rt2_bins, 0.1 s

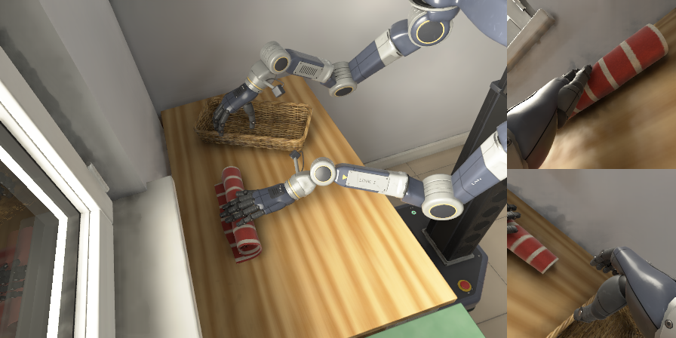R 643 -233 981, 17 1 -98, 98 9 17, 84, tips 15 -3 124, 21 96 125, 4 97 125, -13 97 122, -27 94 107. L 660 0 847, 45 1 -89, -89 -1 -45, 29, tips 56 -104 73, 27 -143 98, 4 -153 102, -17 -145 97, -40 -123 84. Base. Camera 705 570 1685, -8 -66 -75, -96 25 -12

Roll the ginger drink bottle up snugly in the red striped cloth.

0 128 128 128 128 128 128 32 128 128 128 128 128 128 128 128 128 128 128 128 128 128 128 142 128 128 128 128 128 176 128 128 128 128 128 128 128 128 128 128 128 128 128 128 128 128 128 128
